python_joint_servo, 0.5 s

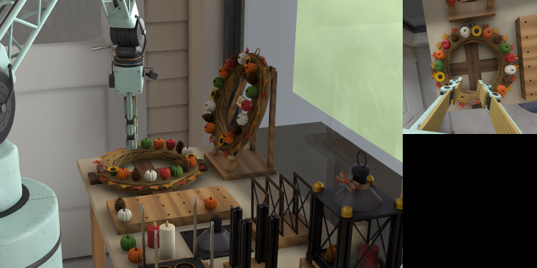R joints 30 59 84 0 36 -105, 811 -452 121, 1 -1 -100, -96 27 -1, 49. Torso joints 283. Base. Camera -1123 -54 858, 89 -29 -35, -31 -95 1
arm.servo_j([0.524, 1.028, 1.470, -0.001, 0.629, -1.825])
arm.gripper.move(0.049)
torso.move(0.283)
base.move(0.000, 0.000, 0.000)

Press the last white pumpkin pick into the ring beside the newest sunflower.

arm.servo_j([0.559, 0.932, 1.752, -0.007, 0.466, -1.473])
